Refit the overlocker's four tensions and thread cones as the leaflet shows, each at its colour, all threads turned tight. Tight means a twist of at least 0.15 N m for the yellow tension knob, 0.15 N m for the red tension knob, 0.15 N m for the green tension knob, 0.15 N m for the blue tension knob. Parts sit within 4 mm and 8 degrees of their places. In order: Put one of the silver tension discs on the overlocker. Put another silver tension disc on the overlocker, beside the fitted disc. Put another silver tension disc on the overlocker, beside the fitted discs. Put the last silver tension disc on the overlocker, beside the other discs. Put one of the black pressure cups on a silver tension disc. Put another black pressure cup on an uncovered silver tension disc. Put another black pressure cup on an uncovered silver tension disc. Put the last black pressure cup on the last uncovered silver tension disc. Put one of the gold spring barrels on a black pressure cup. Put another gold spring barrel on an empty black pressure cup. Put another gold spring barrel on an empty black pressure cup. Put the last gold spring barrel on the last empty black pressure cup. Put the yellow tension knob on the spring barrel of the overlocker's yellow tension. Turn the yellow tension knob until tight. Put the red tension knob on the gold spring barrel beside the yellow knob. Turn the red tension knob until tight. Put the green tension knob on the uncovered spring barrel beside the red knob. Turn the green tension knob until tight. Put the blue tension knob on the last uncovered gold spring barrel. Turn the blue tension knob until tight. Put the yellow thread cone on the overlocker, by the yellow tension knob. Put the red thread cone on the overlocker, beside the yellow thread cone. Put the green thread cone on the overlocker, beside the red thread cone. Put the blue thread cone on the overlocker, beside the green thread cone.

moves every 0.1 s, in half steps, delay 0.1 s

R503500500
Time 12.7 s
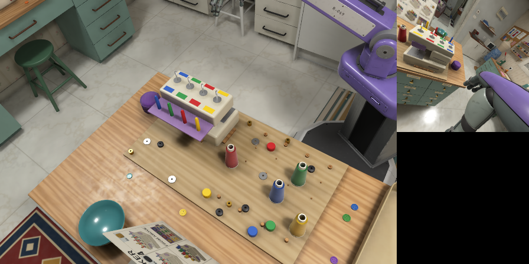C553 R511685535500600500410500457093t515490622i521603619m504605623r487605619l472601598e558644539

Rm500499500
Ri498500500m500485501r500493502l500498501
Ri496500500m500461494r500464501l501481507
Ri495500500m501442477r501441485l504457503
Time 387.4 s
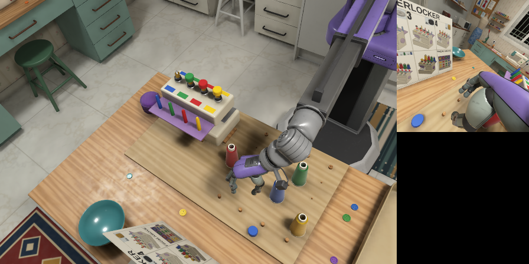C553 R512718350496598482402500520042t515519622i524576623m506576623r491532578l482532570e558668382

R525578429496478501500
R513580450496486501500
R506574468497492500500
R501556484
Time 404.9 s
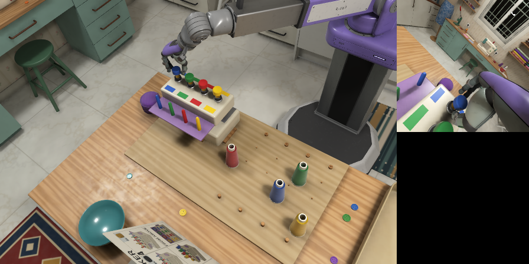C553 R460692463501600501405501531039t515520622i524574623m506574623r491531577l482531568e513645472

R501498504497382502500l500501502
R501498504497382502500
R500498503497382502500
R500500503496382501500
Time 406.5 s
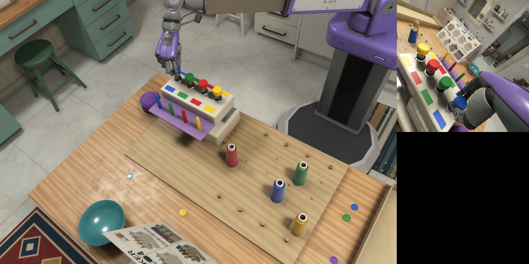C553 R460692464500600500465500406024t515527622i524566623m506566623r491531576l483531567e493645498

R503500500500612500500t501510497i499493498m500494498r500499496l501499496
R501500502501616502500t502512497i499493498m500493497r500499496l501499496
R501500502501616502500r500499496l501500497
R503500500501618502500r500499496l501500497
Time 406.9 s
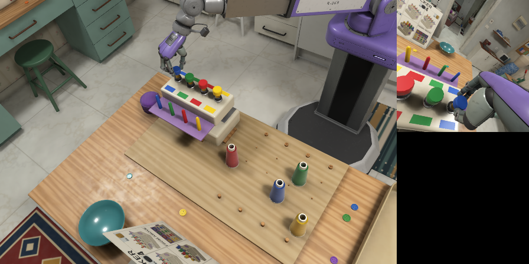C553 R460692463501600499412501452024t514527622i524566623m506566623r492530572l484530562e509645489

R503500500501618502500t503512497i499492499r500499496
R501500502504618502500r500499496l500500498
R501500502503616500500
R501500502503618500500r500500496l500501499
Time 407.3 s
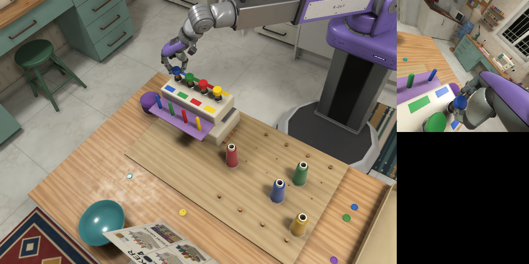C553 R460692464500600499408501540024t515527622i524566623m506566623r492528567l484530558e511645466

R501500502503618500500
R501500502502618499500m500493498l500501500
R501500502502608499500t501506498i499497499m500497499r500500499
R501500502503588498500t500501500i500501500m500501500r500500501l500499501
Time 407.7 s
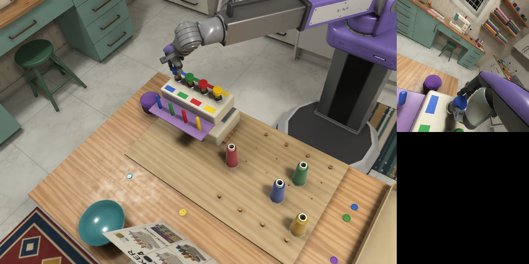C553 R460692464499600499465501594024t515527622i524566623m506566623r492528565l483531557e497644452

R503498500502558496500t500499500
R503498500500526497500i500501500m500501500
R501500502499492498500t501499500i500501500m500501500
R501502502500460500500t501499500i500502500m500502500
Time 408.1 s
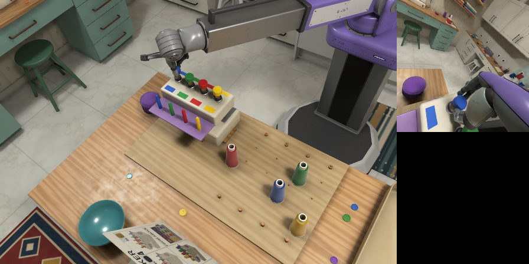C553 R460692464499600500497500600027t514525622i524568623m506568623r492528566l483530557e490644450

R501500502500428500500t501495500i500505500m500505500r500500501l500500501
R503500500500402500500t500494500i500507500m500506500r500500504l500500504
R503500500500388500500t500496500r500500505l500501508
R503500500501384502500t500499500i499502500m500502500r499502508l500501506
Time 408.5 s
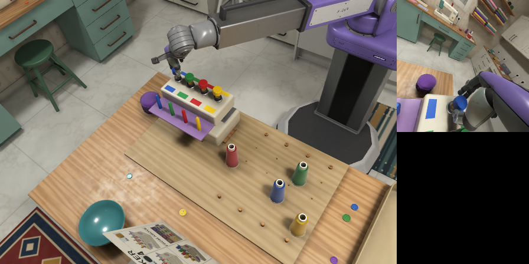C553 R460692464501600500447501585037t515521622i524573623m506573623r492528569l483530560e504644457

R502500503500384503500l499503506
R502500503498382501500r499502505l500502506
R502500503498380501500l500501506
R501500502497382502500r500501502
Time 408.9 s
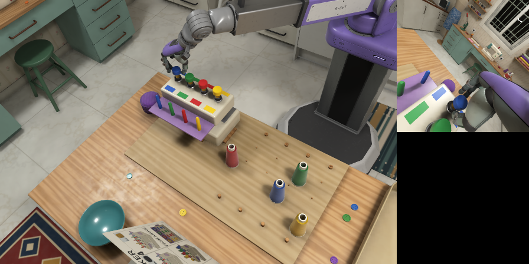C553 R460692463501600501402501521039t515521622i523574623m506574623r491530577l482532568e513645475

R500500503497384502500
R501500504497382500500l500501501
R501500504497382500500
R501500502496382501500t500501500i500497500
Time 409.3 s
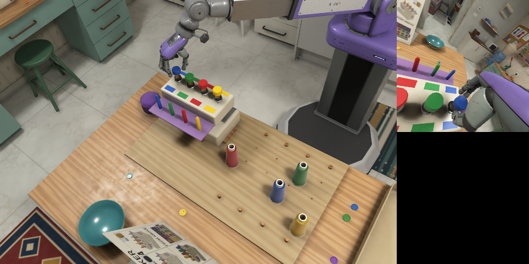C553 R460692463501600501417501444038t515521622i523574623m506574623r491531579l482532570e506645491

R501500502496392501500t500504500i500492500m500496500l500500501
R501500502497410500500t500505500i500491500m500495500
R501500504499442498500t500505500i500491499m500495500
R502500503499472498500t500505500i500491499m500495500
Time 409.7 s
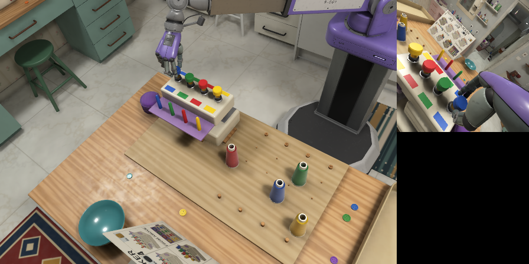C553 R460692463499600500471500404029t515524622i523567623m506570623r491531579l482532570e491645498

Rt499499500i500497500m500495500
Ri500498500m500495500
Rt500502500i500497500m500499500
R501500502499506498500t500508498i499495499m500498498r500500498l501500500
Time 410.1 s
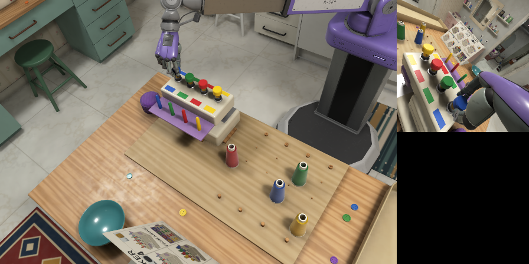C553 R460692463500600500477500403027t515524622i524565623m506566623r491531579l482532570e490645498

R501500502500528500500t501512497i499493499m500495498r500499496l501499497
R501500502500556500500t501514496i499491498m500493497l502499496
R501500502500586500500r500499496
R501500502500606500500r500499496l502500496
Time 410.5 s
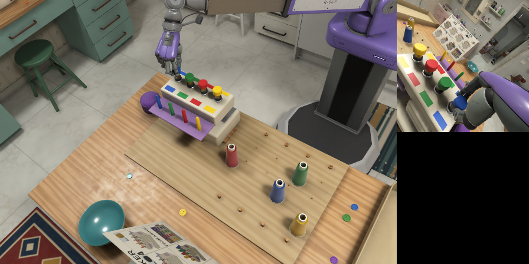C553 R460692463500600500453500412023t515527622i524564623m507566623r491531576l483531567e499645496

R502500503501616502500r500499496l501499496
R502500503501618502500m499494498r500499496l501499496
R502498503501618502500t502512497r500499496l501499496
R501498502501618502500m499493498r500499496
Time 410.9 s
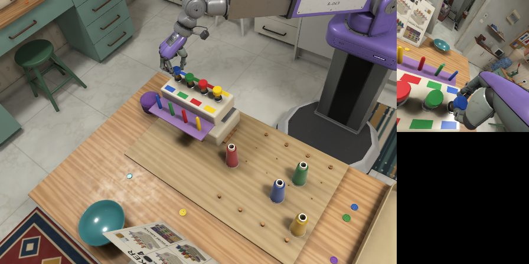C553 R460692463501600499404501471023t515527622i525564623m506567623r492529572l484530562e512645483

R502500503501618502500
R502500503503616500500i498491498r500499496l500500498
R502498503503618500500
R502498503503620500500r500500496l500501499
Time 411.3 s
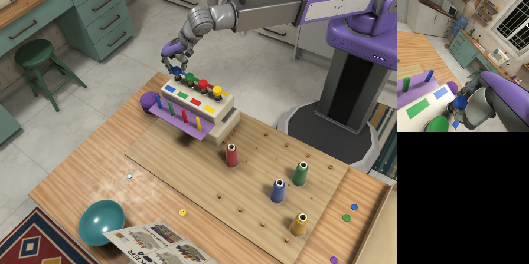C553 R460692464500600498413501549023t515527622i525564623m506566623r492528568l484530559e510645464

R502498503503618500500
R503498500503614498500t501509498i499494499m500496499r500500498l500501500
R503498500503596498500t500503500i500498500m500499500r500499500l500499500
R503498500502572499500t500499500i500501500m500501500r500500501
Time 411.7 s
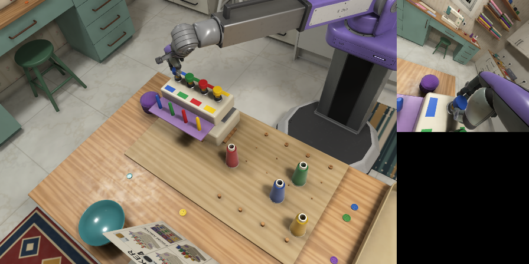C553 R460692464499600499474501597024t516527622i525565623m506566623r492528566l483531558e494644451

R504498502502540499500r500500501
R503500500500510497500i500501500m500501500
R503500500499474498500t500499500i500501500m500501500
R501502502499444498500t500497500i500503500m500503500
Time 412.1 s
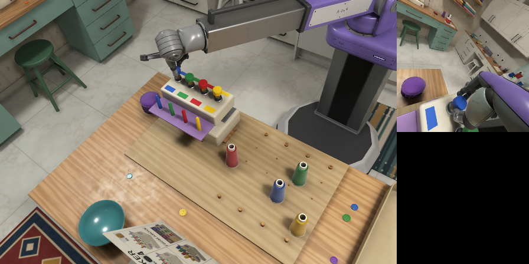C553 R460692464500600500496500600027t515525622i525566623m506568623r492528568l483529558e491644450

R501500502500414500500t500494499i499510499m500506499r500500503l500500502
R500500500498394501500t500495500m500505500r500502505l500501508
R503500500500382503500t500498500i499505499r500501505l500501507
R504500502500380503500r500501504l500501506
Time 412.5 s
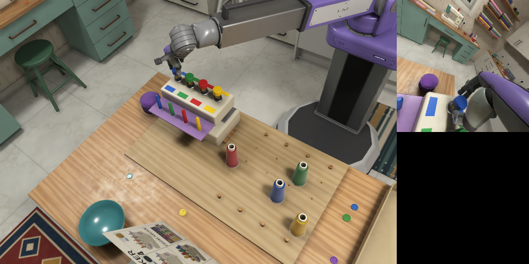C553 R460692463501600499440501580039t515520622i524575623m506573623r492529571l483530562e506645459

R502500503500380503500r499501503
R501500502498380501500r499501503l500501503
R501500502498382501500
R501500504497384502500r500501503l500501503
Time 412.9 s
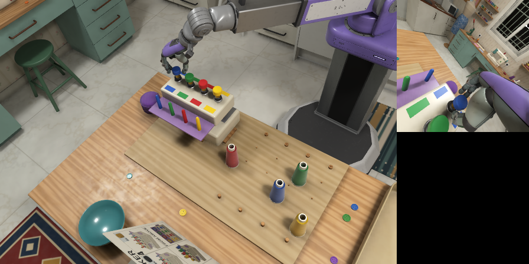C553 R460693463502600501401501511039t515520622i524575623m506574623r491530576l483531566e513645477

R501498504497382502500
R501498504497380502500l500501503
R500498503497382502500
R500500503496386501500t500503500m500497500l500501502
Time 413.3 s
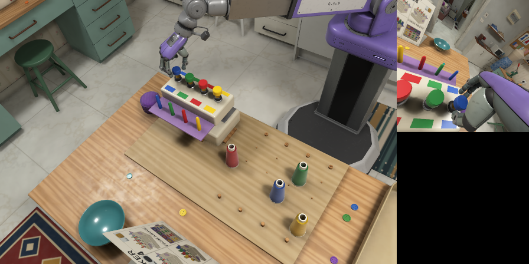C553 R460692463500600501423501436039t515520622i524575623m506574623r491531578l483532569e504645493

R500500503497402500500t500506500i500497501m500495500
R501500504497426500500m500494500
R502498503497458500500t500505500i500496500m500494500
R501498502497482500500t499500500i500494500m500494500
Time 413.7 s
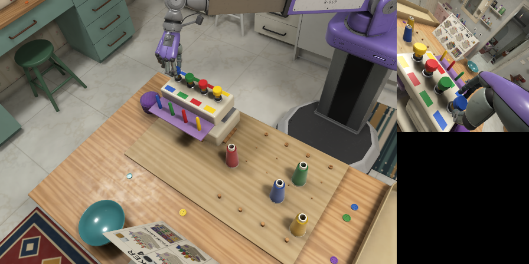C553 R460692464499600500474500404030t516525622i524572624m506569623r491531579l482532570e491645498

R501500502i500491500m500499500
hold
Ri500492499
R502500503500518500500t500505499i499496500m500495499r500500499
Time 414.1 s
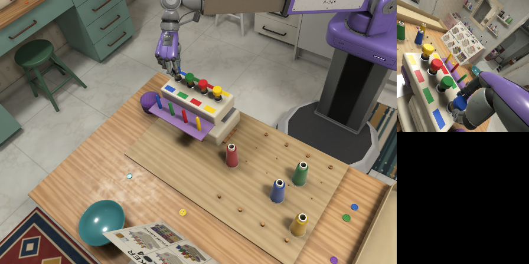C553 R460692463500600499477499403027t515524622i524566623m506568623r491531579l482532570e490645498

R502500503500542500500t501510497i499494499m500493498r500499497l500500498
R502500503502572499500t501514496i498492498m500492497r500499496l501499496
R501500502502598499500t502513496r500499496
R501500502501612502500t502512497i498491498r500499496l502499496
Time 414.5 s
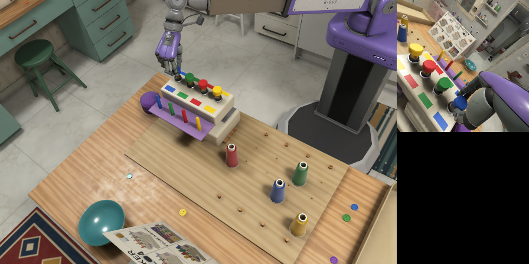C553 R460692463501600500446501416024t514526622i524565623m506566623r491531576l483532567e501645495

R502500503500616503500r500499496l501500496
R502500503500618503500r500499496l501500496
R504500502501620502500r500499496l501499496
R503500500503618500500r500499496l501500496
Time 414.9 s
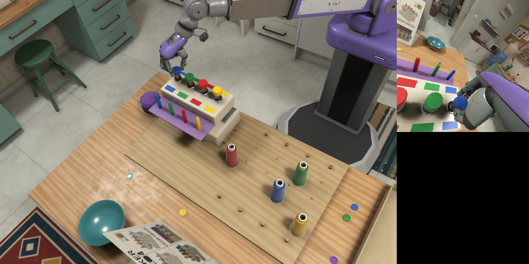C553 R460692463501600499402501481024t515527622i524565623m506566623r492529572l484531562e513645481

R501500502503618500500
R502498503503618500500m500492498r500499496l500500498
R504498502503620500500r500499496l500500498
R504500502503618500500
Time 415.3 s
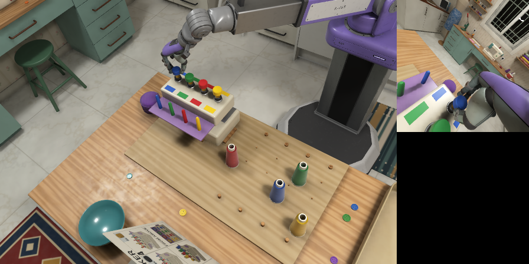C553 R460692464501600499418501557024t515527622i524566623m507566623r492528568l484531558e508645462

R503500500503618500500t501511497r500500497
R503498500502606499500t501505499i499496499m500497499r500500499
R503498500502588499500t499500500i500501500m500501500r500500501l500500501
R503498500502558499500t500499500
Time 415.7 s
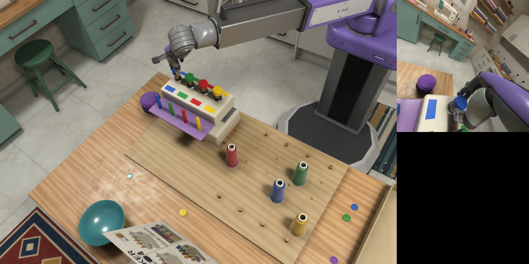C553 R460692464499600499480501598025t515526622i524566623m507566623r492528566l484531557e493644451

R503498500502528499500i500501500m500501500
R503500500502492499500t501499500i500501500
R501502502500460500500t501499500i500502500m500502500
R501502502499428498500t501495500i500506500m500505500r500501501l500500502
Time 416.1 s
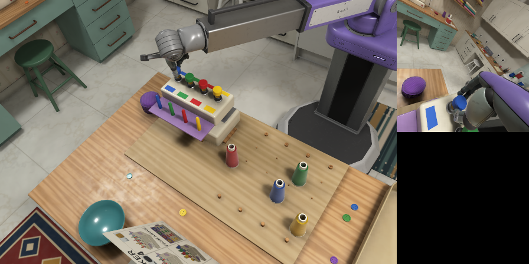C553 R460692464500600500492500600028t515525622i524568623m507568624r492528568l484531558e493644450

R501500502500402500500t500495500i500507500m500507500r500502505l500500506
R503500500500388500500t500497500r500502506l499500505
R503500500500382503500i500502500r500502506l499501509
R501500502498382501500m500500499r499502504
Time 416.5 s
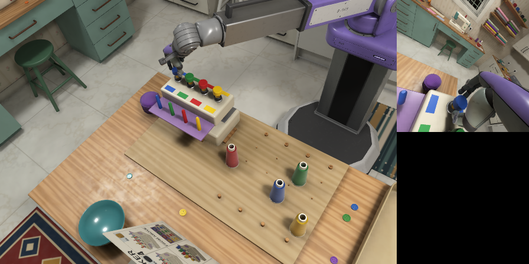C553 R460692463501600500432501573039t515520622i524575623m507574624r492530573l483531562e508645461

R502500503498382501500r499501504l499502507
R502500503497382502500l500501502
R502500503497382502500l500501502
R501498504497384502500l500500502
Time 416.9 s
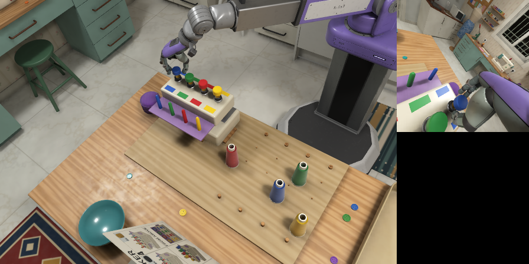C553 R460693463501600501401501511039t515521622i524574623m507574623r491531578l482532569e513645475

R500498503497384502500
R501500502496382501500
R501500502497380500500t500501500i500497500
R500500503497394500500t500504500i500493500m500497501
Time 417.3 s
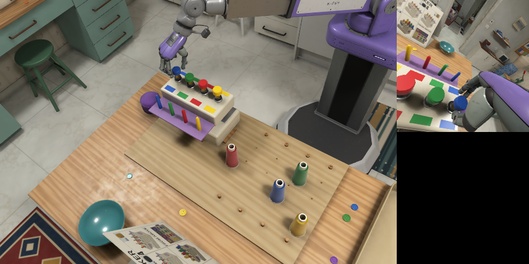C553 R460692463500600501430501428039t515521622i524574623m507574623r491531578l482532570e502645494

R500500503497412500500t500506500i500492500m500496501
R502500503497442500500i499492500m500495500
R502500503499472498500t500505500i499492499m500494500
Rt499500500i500492499m500493500
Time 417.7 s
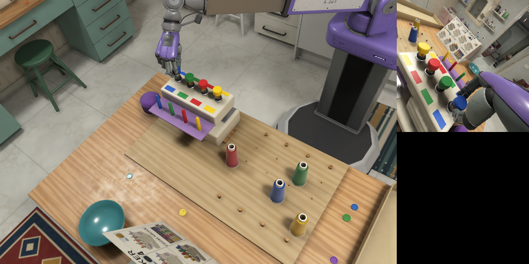C553 R460692463499600500474500403029t515525622i524567623m507570623r491531578l482532570e491645498

R501500502i500498500
Rt500503499i500497499m500499499
R502500503499506498500t501509497i499496499m499498498r500500498l501500499
R502500503499528498500t501514497i499493499m499495498r501499496l501500497
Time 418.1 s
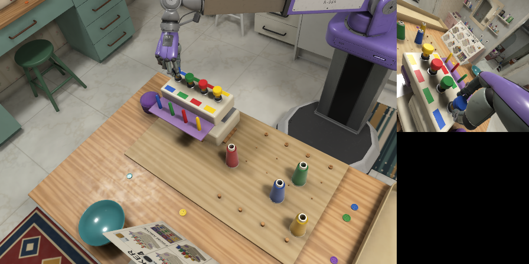C553 R460692463500600500477500403026t515525622i524565623m507566624r491531578l482532570e490645498

R501500502500556500500m499494498l502499496
R501500502501586502500t501511497r500499496l502500496
R501500502501606502500t501511497i498492499m500494498r500499496l502500496
R501500502500616500500t501513496m500493497r500499496l501499496
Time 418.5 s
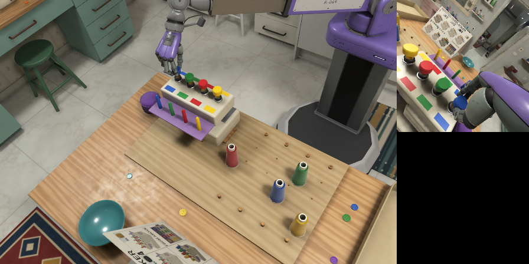C553 R460692463501600500438501422023t515527622i525564623m506566623r492530574l483531565e503645493

R501500502500616503500r500499496l501499496
R502500503501618502500r500499496l500499496
R502500503501616502500r500499496
R502500503501618502500m500493498r500499496l500500497
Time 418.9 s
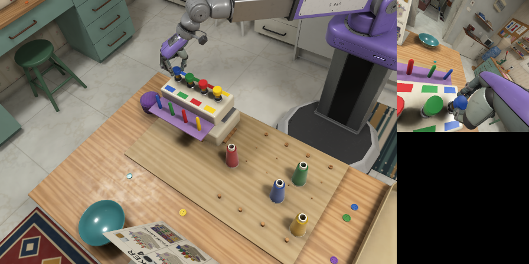C553 R460693463501600499400501491023t515527622i524564623m506567623r492529570l484530560e513645478

R502498503503618500500i498492498r500499496
R502498503503618500500
R502500503503618500500r500500497l500501499
R502500503502618499500
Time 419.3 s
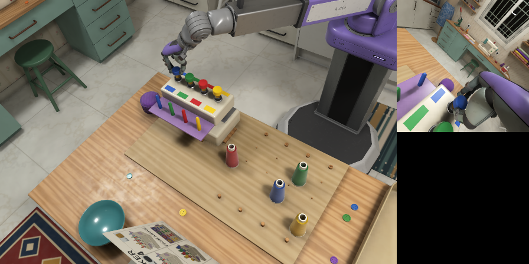C553 R460693464500600498424501565023t515527622i524565623m507566623r492528567l483530558e507645460

R502498503503614498500t501509498i499494499m500495499
R504498502503598498500t500502500i500498500m500499500r500500501l500500501
R504498502502574499500t499500500i500501500m500501500l500499501
R503498500502540499500t499500500
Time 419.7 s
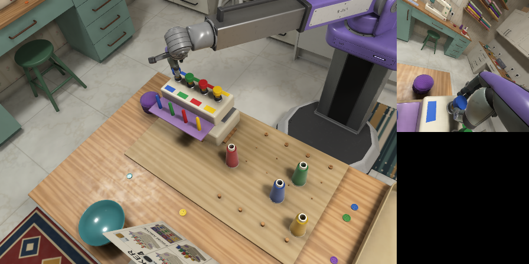C553 R460692464499600500487500599025t516526622i524566623m507567623r492528566l483531557e491644450

R501500502500508497500t499500500i499500500m500501500
R503500500499474498500t500499500i500501500m500501500
R503502500500444500500t500497500i500505500m500504500
R503500500500414500500t500493499i500512500m500506500r500500503l500500504
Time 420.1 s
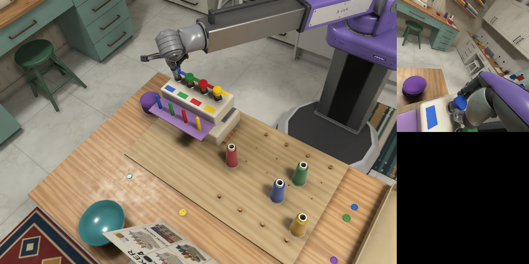C553 R460692464500600500487500599028t515525623i524567624m507568623r492528567l483530558e494644451

R501500502498392501500t500494499i500509499r500501506l500501508
R501500502498384501500t500498499i500503499l500501507
R501500502500380503500t500501500
R501500502500382503500r499501503l500501502
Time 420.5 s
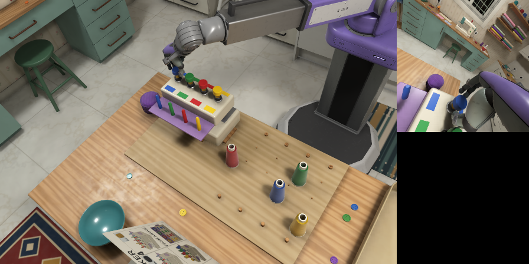C553 R460693463501600500425501566040t515520622i524576623m507574623r492529573l483531564e509645463

R501500502498382504500i500499500r499501503l500501502
R501500502497380502500l500501502
R502498503497382502500r500501502l500501502
R501498504497382502500r500501502l500501502
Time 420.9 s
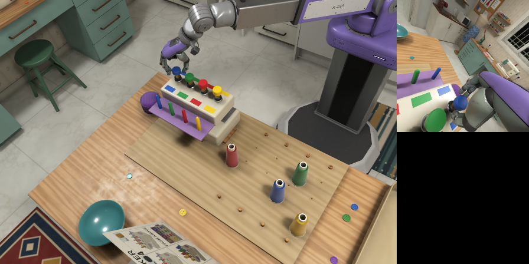C553 R460693463501600501400501491038t515521622i524574623m507574623r491530576l482532566e512645482

R501498504497382502500r500501502l500501502
R500500503498382501500l500500502
R500498503497386500500t500502500i500499500m500496499l500500503
R500498503496402501500t500505500i500496500m500493499
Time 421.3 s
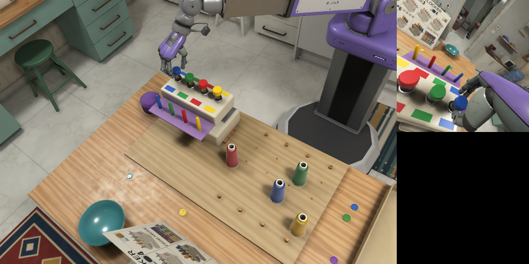C553 R460693463500600502438501422038t515521622i524574623m507574623r491531578l482532569e499645495

R500500503496424501500
R501500504497458500500t500505500i500496500m500495500
Rt499504500i500496500m500496500
Rt499499500i500496500m500501500
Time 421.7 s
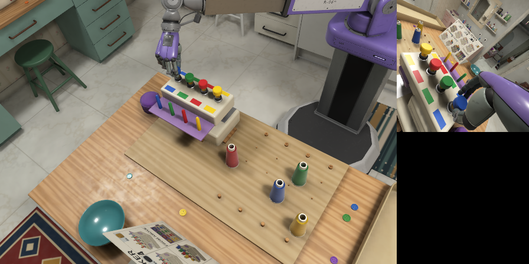C553 R460692464500600500477500403029t516525622i524570623m507568623r491531579l482532570e490645498

Ri500496500
Ri500496500
R501500502500516500500t500504499i500499500m500498500
R501500502500540500500t501509498i499497499m499495499r500500497l500500499
